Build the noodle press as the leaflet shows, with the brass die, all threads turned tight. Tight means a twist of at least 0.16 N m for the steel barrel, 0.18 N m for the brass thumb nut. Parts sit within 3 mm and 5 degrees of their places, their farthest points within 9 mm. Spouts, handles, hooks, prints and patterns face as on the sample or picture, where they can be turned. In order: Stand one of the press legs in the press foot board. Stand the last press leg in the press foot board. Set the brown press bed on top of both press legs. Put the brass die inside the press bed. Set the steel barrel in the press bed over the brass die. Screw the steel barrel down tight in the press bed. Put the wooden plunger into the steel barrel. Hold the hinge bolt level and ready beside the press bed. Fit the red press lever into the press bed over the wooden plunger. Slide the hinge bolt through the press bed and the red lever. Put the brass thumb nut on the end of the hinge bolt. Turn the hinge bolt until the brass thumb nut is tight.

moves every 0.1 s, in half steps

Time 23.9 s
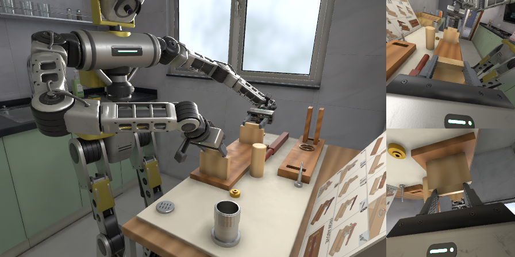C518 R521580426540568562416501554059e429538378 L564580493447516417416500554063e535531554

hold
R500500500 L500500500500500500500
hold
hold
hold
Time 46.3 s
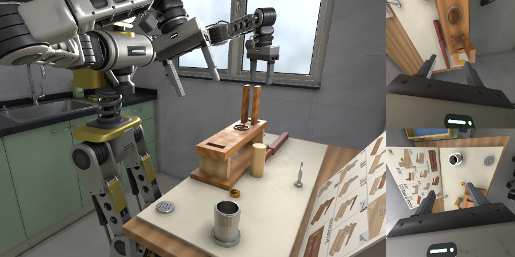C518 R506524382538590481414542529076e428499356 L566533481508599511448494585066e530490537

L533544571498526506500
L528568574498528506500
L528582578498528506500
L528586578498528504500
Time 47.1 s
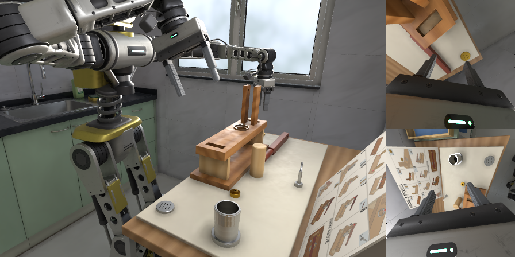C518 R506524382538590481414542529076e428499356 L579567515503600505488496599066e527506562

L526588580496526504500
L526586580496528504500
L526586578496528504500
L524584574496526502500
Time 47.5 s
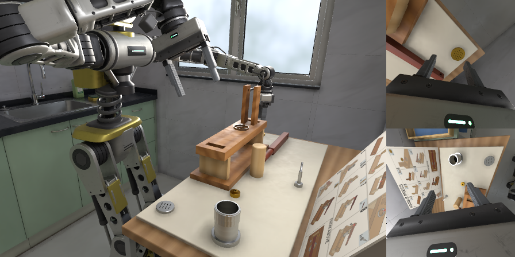C518 R506524382538590481414542529076e428499356 L585587532500600501508499600066e524515567

L516570551498518500500
L508550527500510500500
L503526508
hold
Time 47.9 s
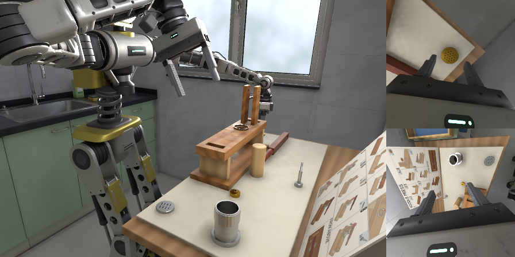C518 R506524382538590481414542529076e428499356 L586596538500600500515500599066e523520566

hold
hold
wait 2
L502502498
hold
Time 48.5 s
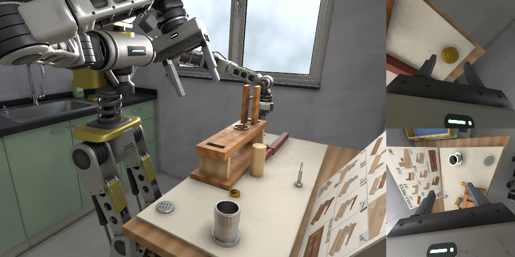C518 R506524382538590481414542529076e428499356 L587596537500600500515500599066e524520566

hold
hold
L498506500
L498516500498500500500
L500526498
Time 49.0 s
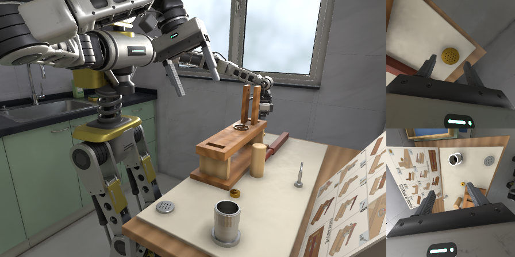C518 R506524382538590481414542529076e428499356 L586598537500600500515500599066e524521565

L500530498
L500528500
L500522500
L500514500
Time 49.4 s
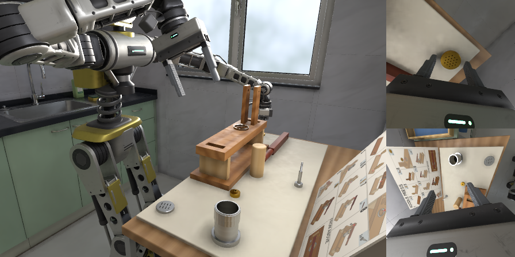C518 R506524382538590481414542529076e428499356 L586603537500600499515501599066e524524563

hold
hold
L500500500500500500460
L500500500500500500460
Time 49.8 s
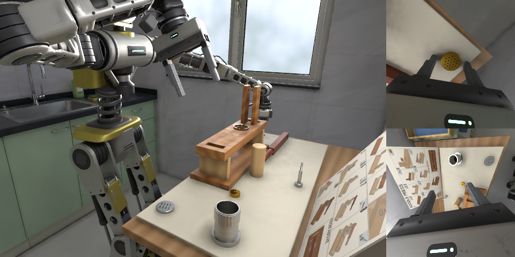C518 R506524382538590481414542529076e428499356 L586604537500600499515501599053e524524563

L500500500500500500460
L500500500500500500490
L500500500500500500490
L500500500500500500490
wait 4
L500490500
L498474500500504500500
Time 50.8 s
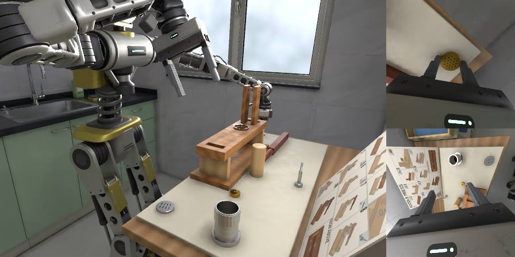C518 R506524382538590481414542529076e428499356 L586604537500600500515500599048e524524563

L487452491500514500500
L471434480500528500500
L454422468500548500500
L437420457498564500500
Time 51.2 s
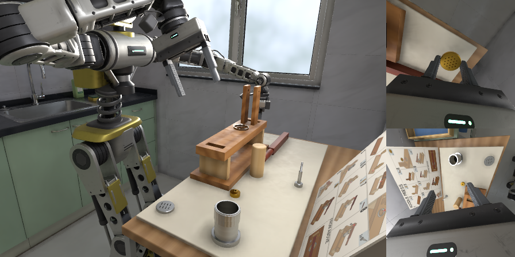C518 R506524382538590481414542529076e428499356 L580590533500600500536500593048e521517571

L430418450498572500500
L428418448500574502500
L428418448500576502500
L426418448500576502500
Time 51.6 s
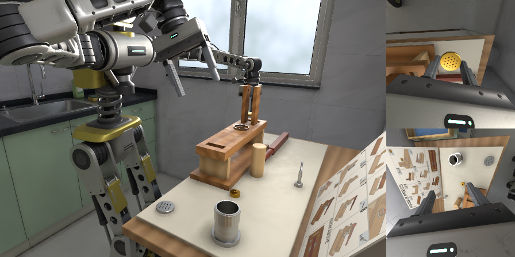C518 R506524382538591481414542529076e428499356 L565573522500600500580500560048e518510577

L426418448500576502500
Re500500500 L426418446500576502500e504468494
L428418446500576502500e509468487
L428420446500576502500e514468477
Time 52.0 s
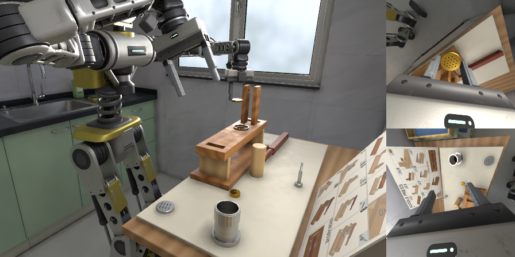C518 R506524382538591481414542529076e428499356 L549555511500600500600500508048e518504577

L434426445500572502500
L442438443500566500500
L458460441500556500500
L477486438500544502500
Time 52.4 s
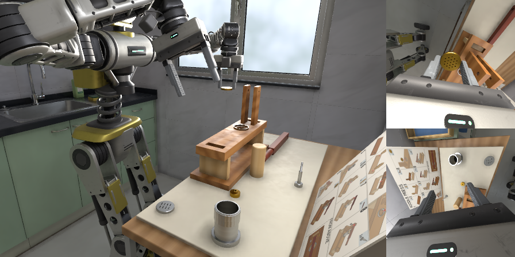C518 R506524382538590481414542529076e428499356 L536542499500600501591500459048e523499569

L499512434500530502500
L518536429500520500500
L532558424500510500500
L544570423
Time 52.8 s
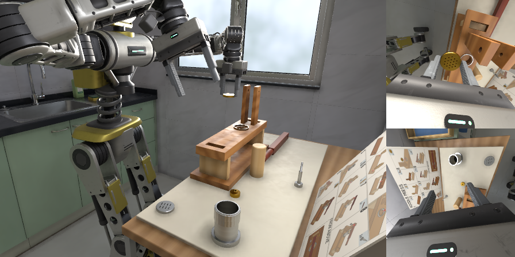C518 R506524382538590480414542529076e428499356 L539549484499600501583501444048e529501554

L548578423
L546576429
L532564452
L518546475
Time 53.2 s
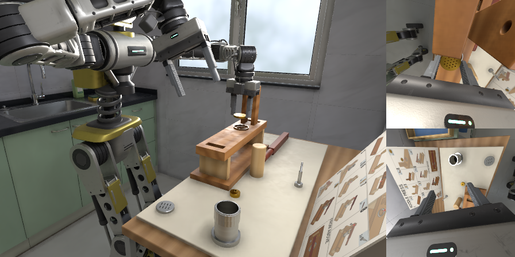C518 R506524382538590481414542529076e428499356 L547565469499600501583502444048e532509539

L507526492
L502508498
hold
hold
L500502500
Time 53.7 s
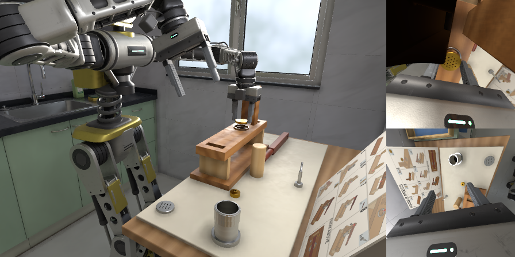C518 R506524382538590481414542529076e428499356 L548568468500600501583501445048e532510538

L500504500498500500500
L500510498498500502500
L500512498496500502500
L500510498
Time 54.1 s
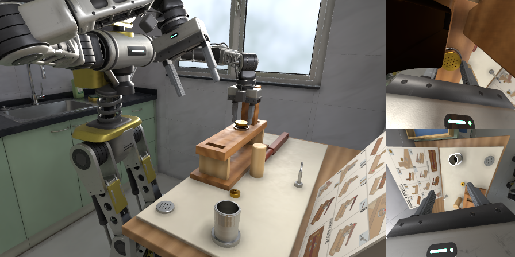C518 R506524382538590481414542529076e428499356 L548570468499600499583501445048e532512539

L500506500
L500508500
L500510500
L500508500
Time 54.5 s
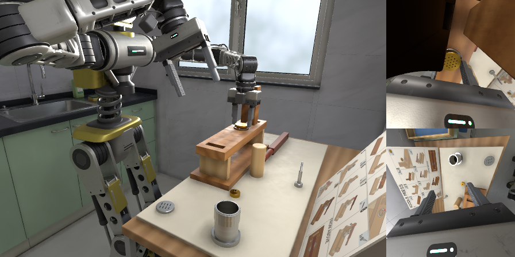C518 R506524382538590481414542529076e428499356 L549572468499600498583500445048e532512539

hold
L500504500
L500504500500500500510
hold
